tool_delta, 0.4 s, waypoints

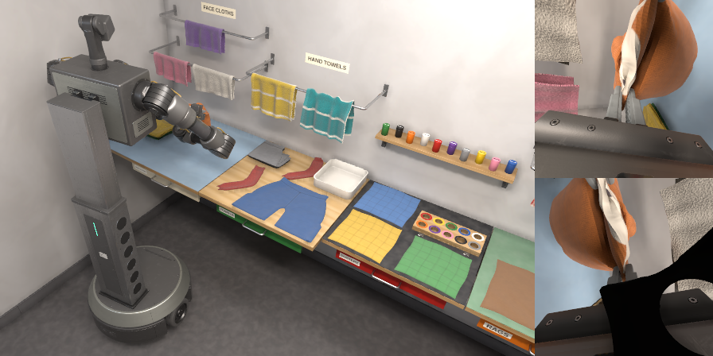R -310 1063 1993, 27 34 90, 16 -94 31, 8. L -424 1063 2052, 40 34 85, -15 94 -31, 8. Base. Camera 2112, 2 60 80, 100 -3 0

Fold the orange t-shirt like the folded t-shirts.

R500500500500500500499 L500500500500500500497 B500500500
